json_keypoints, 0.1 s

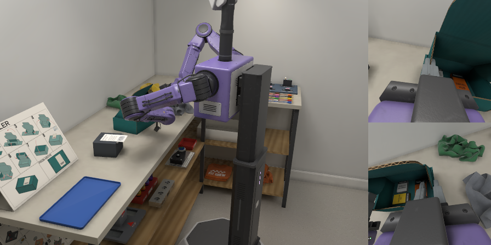R 518 -104 142, 86 4 -50, 4 -100 0, 22. L 524 101 113, 99 9 -9, 9 -99 4, 2. Base. Camera -544 1547 768, 43 -82 -37, -88 -47 1
{"right": {"points": [413.9, -109.0, 201.9, 516.7, -83.3, 141.9, 518.5, -125.2, 141.7]}, "left": {"points": [405.0, 90.5, 123.2, 525.1, 90.1, 113.0, 523.1, 111.8, 112.0]}, "base": [0.0, 0.0, 0.000]}

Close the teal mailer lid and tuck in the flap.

{"right": {"points": [404.3, -119.0, 224.5, 502.0, -92.5, 155.4, 504.3, -142.3, 157.5]}, "left": {"points": [405.6, 90.6, 122.6, 525.5, 91.6, 112.5, 523.6, 111.5, 111.6]}}
